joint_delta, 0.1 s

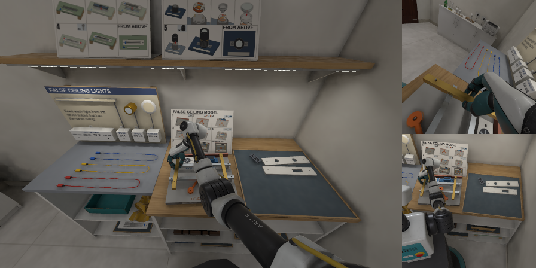R joints 52 -6 60 38 -103 -55, 581 -57 908, -19 8 -98, 27 96 3, 13, tips 14 34 125, 22 63 125, 3 63 124, -10 40 66, -21 39 60. Torso joints 353. Base. Camera 94 -29 1469, 77 -25 -59, -30 -95 1

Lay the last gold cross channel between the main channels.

R499504496503502496487t500513496i500496499m501494497r500500500l501500500 B500500500
